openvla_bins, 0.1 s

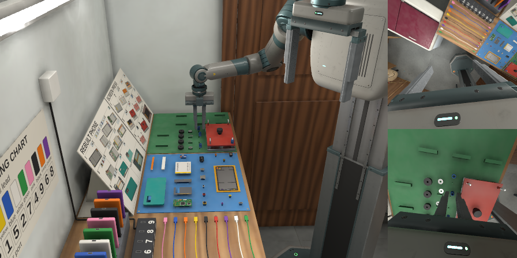R 28 -13 1752, 2 89 45, 100 -2 1, 24. L 257 -92 781, 2 89 46, -62 -35 70, 128. Base. Camera 843, -2 -89 -46

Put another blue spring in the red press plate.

128 132 130 128 128 128 47 128 128 128 128 128 128 255 128 128 128
